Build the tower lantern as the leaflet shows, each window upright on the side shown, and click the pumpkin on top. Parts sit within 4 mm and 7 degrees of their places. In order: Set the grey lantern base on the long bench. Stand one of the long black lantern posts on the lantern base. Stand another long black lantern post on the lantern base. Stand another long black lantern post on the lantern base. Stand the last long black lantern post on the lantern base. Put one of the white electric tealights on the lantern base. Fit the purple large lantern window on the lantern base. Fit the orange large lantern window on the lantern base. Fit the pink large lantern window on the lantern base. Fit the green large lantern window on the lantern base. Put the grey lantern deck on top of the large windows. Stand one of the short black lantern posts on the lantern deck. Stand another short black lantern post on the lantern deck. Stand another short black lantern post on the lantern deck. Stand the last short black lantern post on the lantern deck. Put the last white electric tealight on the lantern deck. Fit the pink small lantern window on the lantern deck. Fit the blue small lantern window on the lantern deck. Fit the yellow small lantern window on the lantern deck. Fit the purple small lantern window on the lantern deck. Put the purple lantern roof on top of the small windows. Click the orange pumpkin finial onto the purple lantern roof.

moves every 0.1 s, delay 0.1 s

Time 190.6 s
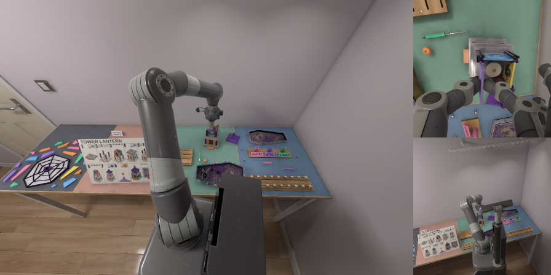C548 R508669425501600509520491598000t500487675i530595676m500509678r470597676e461556344 E422548

R500511500
R500523500t500508497m500487494
R500527500t500503499m500495498
R500522500t500499500m500501500
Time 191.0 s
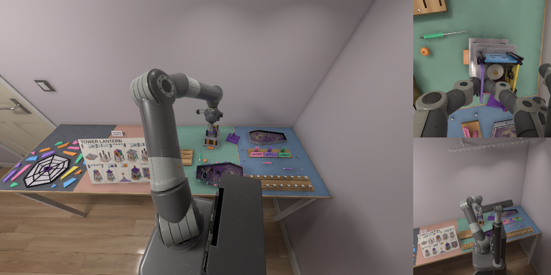C548 R508675426501600509520491598000t500487676i530595676m500509678r470597676e461559347 E422548

R500512499t500498500m500502500
Rt500496500m500503500
Rt500495500m500504500
R500500500t500494500i500514493m500506500r500513492
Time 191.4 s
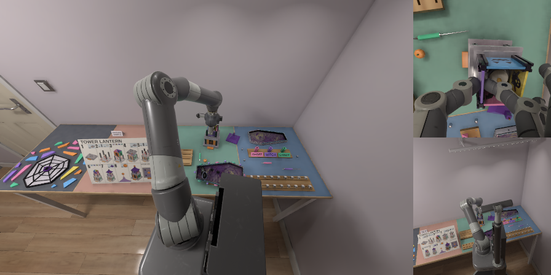C548 R508680426501600509520491598004t500484676i530595676m500512678r470597676e461560348 E422548

Rt500497500i500517491r500520487
R500500500i500521488r500520487
Ri500518488r500515489
Ri500513490r500510492
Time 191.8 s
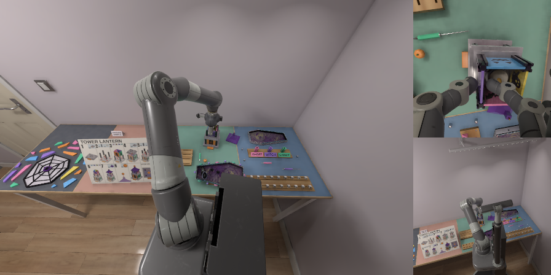C548 R508680426501600509520491598013t500481676i530613666m500517678r470616664e461560348 E422548

R500494500i500508493
R500484500r500504497
R504477501500501500500t500493500m500507500
R512476504499502500500
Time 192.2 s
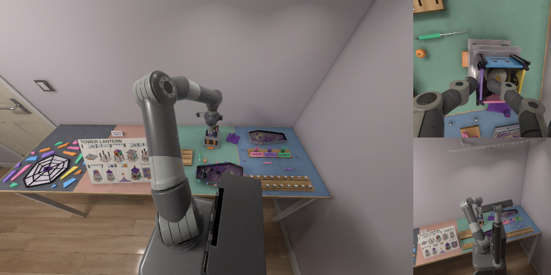C548 R508675426501600509520491598014t500480676i530624658m500518678r470625657e461558346 E422548

R525484509499504500500i500501499e508506509
R540496515499506500500
R549507518498508500500
R554514519499509500500
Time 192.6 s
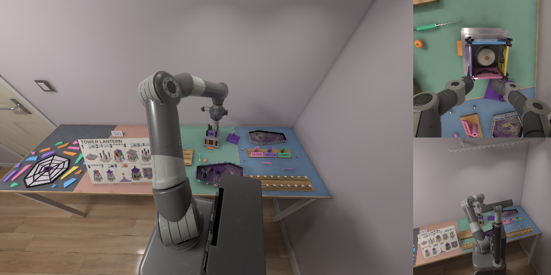C548 R522671431501600507527492596027t500474676i530625657m500524678r470625657e469565354 E422548

R553519519499508500500
R551523519499508500500
R546528517500507500500
R536532513501505499500
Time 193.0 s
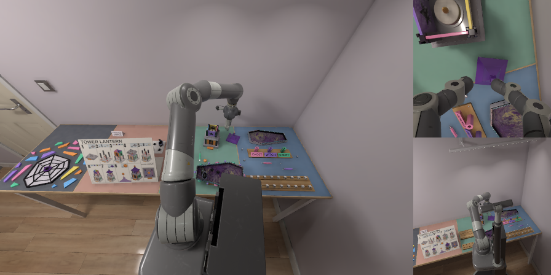C548 R545680439502600504540496592027t500474676i530625657m500524678r470625657e485582365 E422548

R523530508501503499500
R509524504
R502515502501501500500
hold
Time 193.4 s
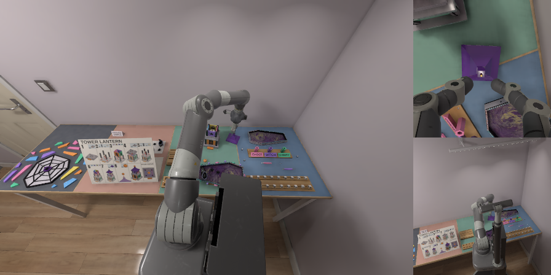C548 R553692442502600504543496590027t500474676i530625657m500524678r470625657e491592368 E422548

R500500500
hold
hold
R500511499
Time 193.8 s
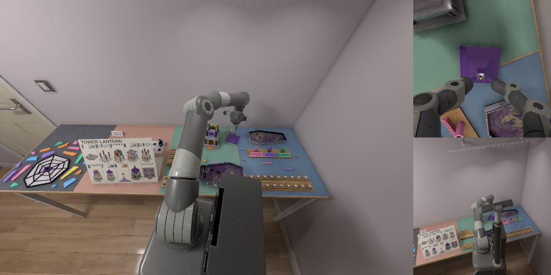C548 R553692442502600504544495590027t500474676i530625657m500524678r470625657e491591368 E422548

R501522498501499499500t500504500m500495500
R501525498t500505500m500494500
R500520500t500505500
R500512500500500500500t500505500m500494500
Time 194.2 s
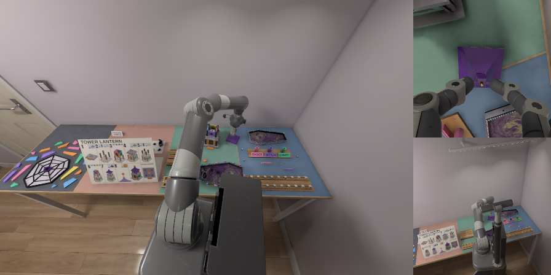C548 R553701442503600505543494590020t500477676i530625657m500520678r470625657e492595369 E422548

Rt500505500m500494500
R500501500t500505500m500494500
Rt500501500m500498499
Rt500507497i500497503m500488495r500498501
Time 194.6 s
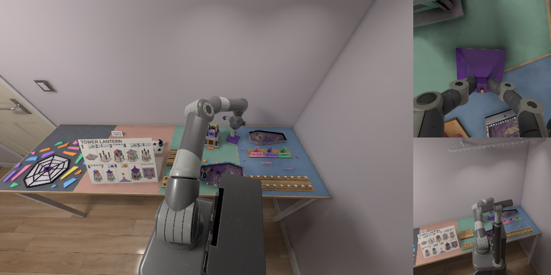C548 R553703442503600505543494590013t500480676i530625657m500516679r470625657e492596369 E422548

R500498500t500514494i500493506m500477489r500495505
R500488500t500518491i500493506m500471485r500492506
R500476499t500518492i500492506r500492506
R498461499t500518492i500492506m500471486r500492506e494482494
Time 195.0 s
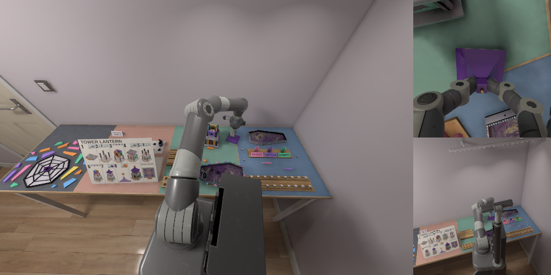C548 R553700442503600505543494590010t500482675i530619662m500515678r470618662e491593368 E422548

R496448499i500492506r500492505e492477492
R493442498500499500500i500492505r500492505
R489441498500498500500i500492505r500492505
R482444497499497501500i500492505r500492505
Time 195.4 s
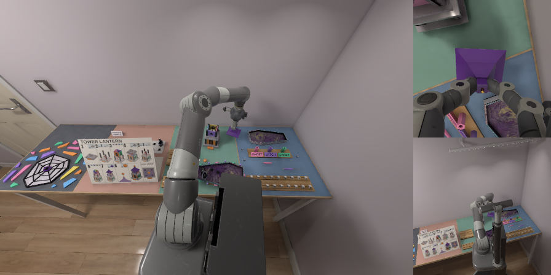C548 R551677441503600506542493591009t500482675i530609669m500515678r470609668e487580363 E422548

R473448495499495501500i500492505r500492505
R462460493499494500500i500492505r500492504
R451473491499492500500i500494503r500492504
R444488490499491500500
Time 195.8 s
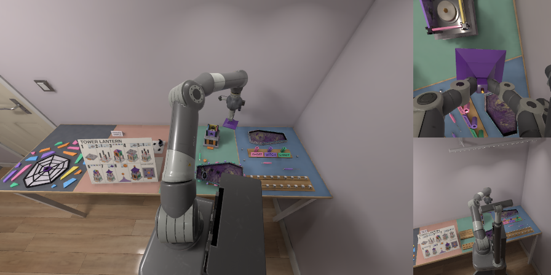C548 R537657439502600506534494594009t500482675i530600674m500515678r470600674e477567355 E422548

R444499490499491500500e464482483
R450506491499492500500i500497501r500498501
R459510492499494500500
R476513495499496500500
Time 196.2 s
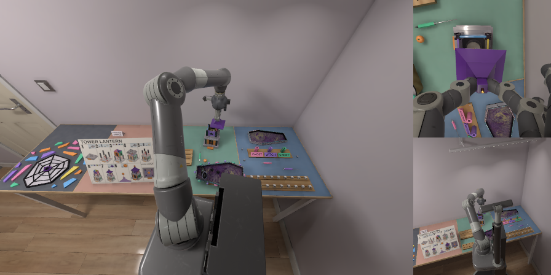C548 R514657435502600506522494597009t500482675i530596676m500515678r470596676e464560348 E422548

R490513498
R497509500500499501500
hold
hold
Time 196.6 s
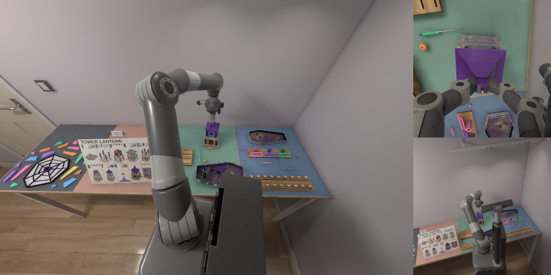C548 R510662434501600505519495598009t500482675i530595676m500515678r470595676e462561348 E422548

hold
R500500500
R500501500501501499500
R500502500
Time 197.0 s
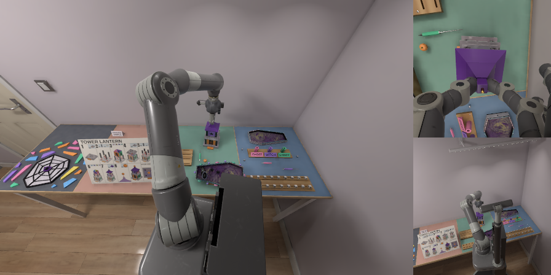C548 R510662434501600506519494598009t500482675i530595676m500515678r470595676e462561348 E422548

R499503500
R500505500
R500505500
R500505499
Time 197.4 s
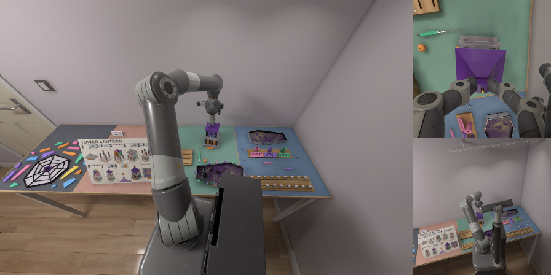C548 R509664434502600506520494598009t500482675i530595676m500515678r470595676e462561349 E422548

hold
hold
hold
hold
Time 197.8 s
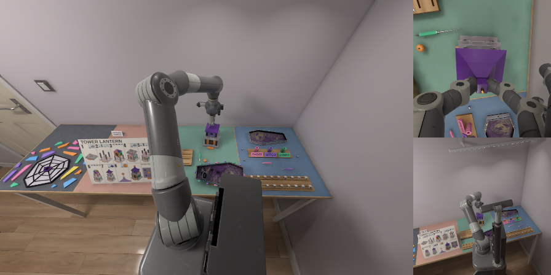C548 R510665434502600506520493598011t500481675i530595676m500516678r470595676e462562349 E422548

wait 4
R500501500t500512496m500481492
Rt500503499m500495498
Rt500499500m500501500
R500500500t500498500m500502500
Rt500496500m500503500
R500499500t500494500i500504498m500506500r500504498
Rt500492500i500516492m500507500r500515492
R500496500t500496500i500520489m500505500r500517491
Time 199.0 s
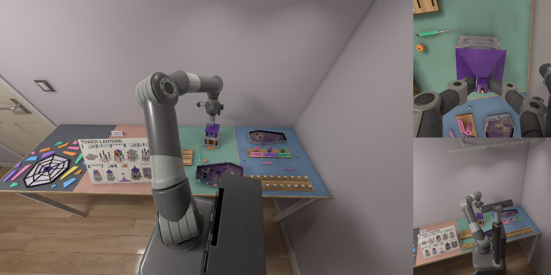C548 R510665434502600506520493598022t500476676i530600674m500522678r470599674e462561349 E422548

R500487500i500518489r500516490
R500477499t500497500i500511492m500504500r500516489
R499469495500502500500t500495500i500507494m500505500r500513490
R497466489500506500500i500506495
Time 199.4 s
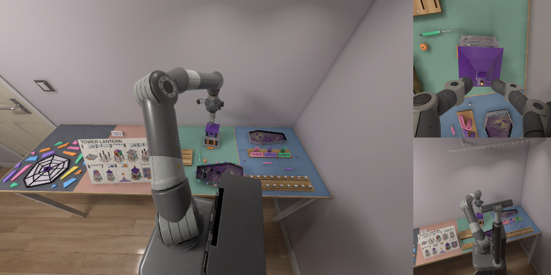C548 R509655433502600507521493598031t500472676i530618663m500526678r470620661e462558345 E422548

R493478476500512500500i500505496r500504496
R488495463499518500500
R486511454499522500500i500505496r500501499
R485522450499524501500
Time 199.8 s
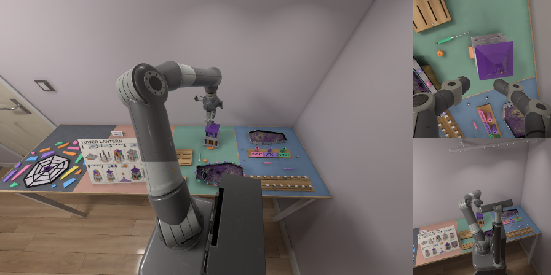C548 R505652418504600506545493589036t500469676i530622660m500529678r470624657e456549334 E422548

R485531450499524501500e478492478
R486537453499522500500e477498485
R487544460499519500500e481504494
R490549467499516501500e485509504
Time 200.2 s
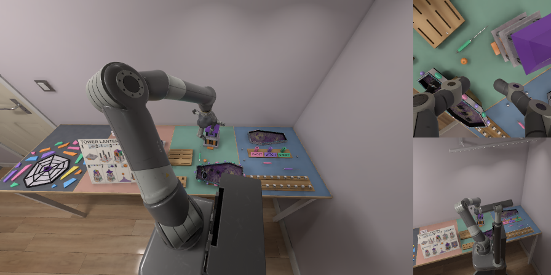C548 R499668398504600504572494569036t500469676i530625657m500529678r470625657e447548327 E422548

R493554474499512501500
R495556481500509500500
R496553488500506500500
R498546493500503500500
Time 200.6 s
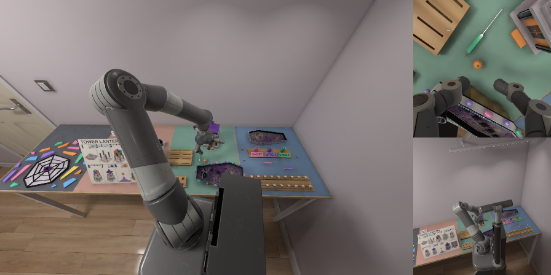C548 R496692389504600503582495557037t500469676i530625657m500529678r470625657e443556335 E422548

R500535497
R500522499
R500510500
hold
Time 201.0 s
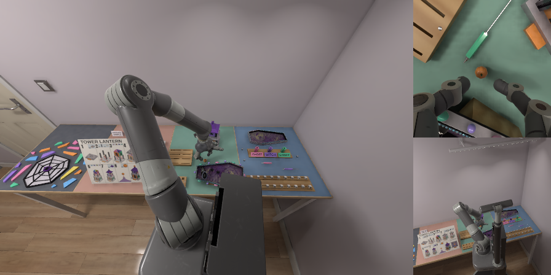C548 R496704388504600503583495556037t500469676i530625657m500529678r470625657e444561342 E422548

hold
hold
hold
R500510500
R501520500t500504500m500495500
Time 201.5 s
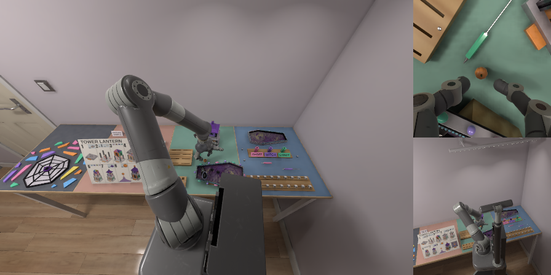C548 R496705388504600503583495556037t500469676i530625657m500529678r470625657e444562343 E422548

R501522500
R500518500t500505500m500494500
R500510500t500504500m500494500
R500504500t500504500m500494500
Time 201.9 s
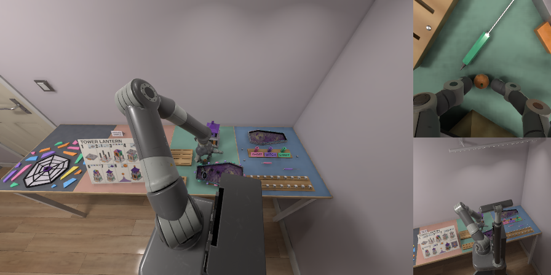C548 R496713388504600503582495556026t500473676i530625657m500523678r470625657e446566348 E422548

R500501500t500504500m500494500
Rt500504500m500494499
Rt500501500m500497499
R500498500t500505498i500496503m500491496r500496503
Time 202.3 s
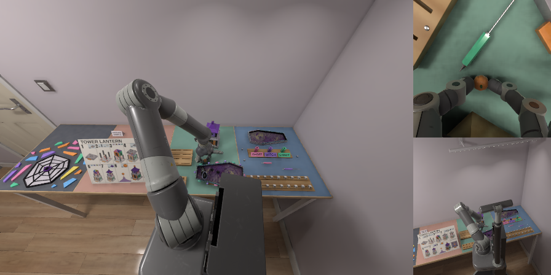C548 R496713388504600503583495556020t500476676i530625657m500519679r470625657e446566348 E422548

R500487500t500509496i500493506m500484493r500493506
R500473500t500511496i500493506m500483493r500493506
R500456501t500511496i500492506r500492506
R501443504i500492506r500492506
